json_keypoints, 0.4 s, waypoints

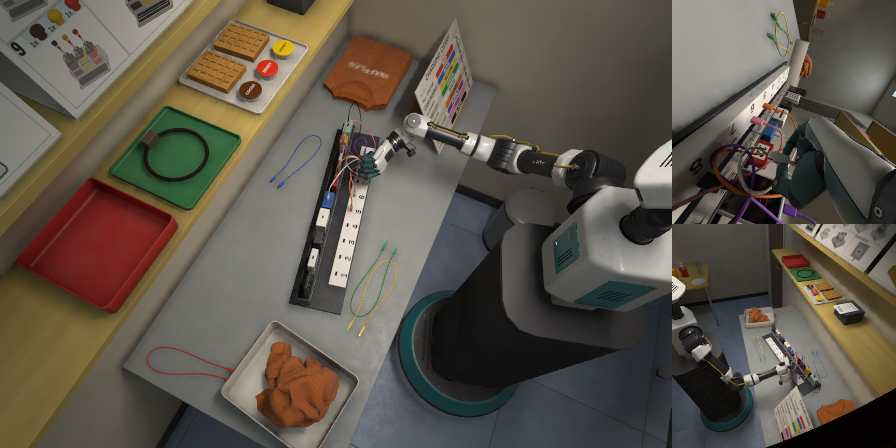R 578 -375 125, 90 9 -43, -9 100 3, 4, tips 18 33 106, 18 59 108, 7 45 63, -11 43 56, -22 42 51. Base. Camera 542 465 1352, 5 -45 -89, -99 -16 2
{"arm": {"points": [470.5, -386.1, 176.7, 579.3, -387.5, 124.7, 577.2, -363.3, 125.3], "thumb": [17.8, 32.7, 106.5], "index": [18.1, 59.4, 107.8], "middle": [6.6, 44.6, 63.4], "ring": [-10.6, 43.3, 56.1], "little": [-22.1, 41.9, 50.8]}, "base": [0.0, 0.0, 0.000]}

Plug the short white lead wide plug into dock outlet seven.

{"arm": {"points": [467.8, -374.3, 161.7, 577.3, -378.6, 111.7, 576.4, -358.3, 112.1], "thumb": [17.5, 35.6, 104.5], "index": [18.7, 55.0, 105.7], "middle": [6.5, 44.6, 63.5], "ring": [-10.3, 43.0, 55.4], "little": [-21.6, 41.9, 50.8]}, "base": [-0.1, -0.1, 0.000]}
